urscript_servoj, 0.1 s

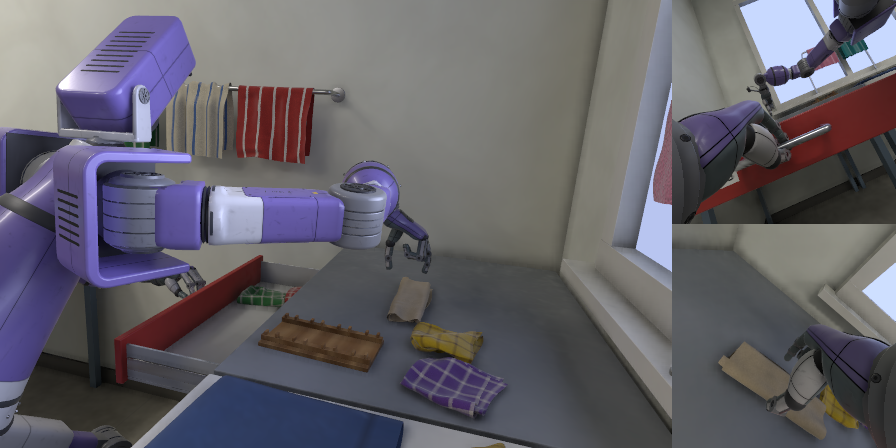R joints 125 38 -83 76 50 -99 93, 668 -293 859, 0 0 -100, 50 -87 0, 44, tips 15 6 124, 15 88 125, 6 44 74, -10 40 66. L joints 31 50 -13 93 141 -67 -94, 403 178 699, 5 -79 -62, -26 58 -77, 0, tips 14 -44 123, 21 -55 125, 4 -50 123, -12 -48 120. Torso joints 262. Base. Camera -189 -773 1157, 76 62 -21, 64 -76 6
servoj([2.1771, 0.6644, -1.4437, 1.3263, 0.8730, -1.7322, 1.6200]) # right
rq_move(137) # right
set_thumb([0.015, 0.006, 0.124]) # right
set_index([0.015, 0.088, 0.125]) # right
set_middle([0.006, 0.044, 0.074]) # right
set_ring([-0.010, 0.040, 0.066]) # right
servoj([0.5476, 0.8699, -0.2350, 1.6187, 2.4682, -1.1780, -1.6350]) # left
rq_move(255) # left
set_thumb([0.014, -0.044, 0.123]) # left
set_index([0.021, -0.055, 0.125]) # left
set_middle([0.004, -0.050, 0.123]) # left
set_ring([-0.012, -0.048, 0.120]) # left
set_torso([0.262])
set_base([0.000, 0.000, 0.0000])

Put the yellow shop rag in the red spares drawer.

servoj([2.1592, 0.6754, -1.4394, 1.2932, 0.8613, -1.7370, 1.6487]) # right
set_middle([0.006, 0.043, 0.074]) # right
servoj([0.5455, 0.8747, -0.2323, 1.6246, 2.4698, -1.1768, -1.6329]) # left
set_thumb([0.015, -0.062, 0.115]) # left
set_index([0.021, -0.048, 0.122]) # left
set_middle([0.004, -0.049, 0.123]) # left
set_base([0.000, 0.000, -0.0001])
